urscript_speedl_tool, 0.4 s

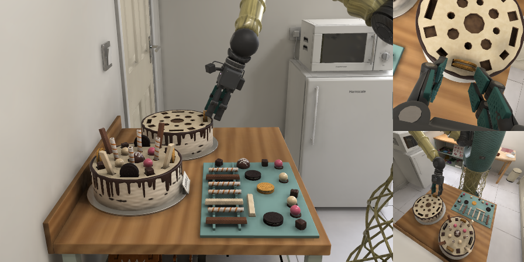R 48 394 1230, -40 91 -1, -1 0 100, 50. Base. Camera 512, -1 35 94, 100 2 0

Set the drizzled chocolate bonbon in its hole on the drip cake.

speedl(in_tool([-0.061, -0.203, -0.050, -0.02, -0.53, -0.03]), a=5)
rq_move(155)
set_base([0.000, 0.000, 0.000])
